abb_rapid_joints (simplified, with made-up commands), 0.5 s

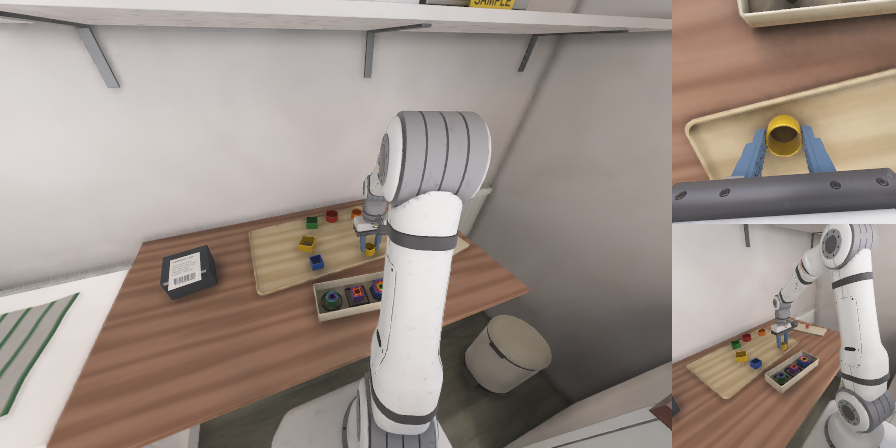R joints 22 16 114 0 50 -15, 480 -172 30, 0 0 -100, 13 99 0, 39. Torso joints 396. Base. Camera 5 121 560, 74 -27 -62, -34 -94 0
MoveAbsJ [22.3,15.7,113.9,0.1,50.3,-15.0], v10, fine, tool0;
g_MoveTo 38.6;
Set_torso [396.0];
Set_base [0.0,0.0,0.0];

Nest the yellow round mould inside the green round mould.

MoveAbsJ [22.2,13.5,112.3,0.1,54.0,-14.9], v50, fine, tool0;
g_MoveTo 35.9;
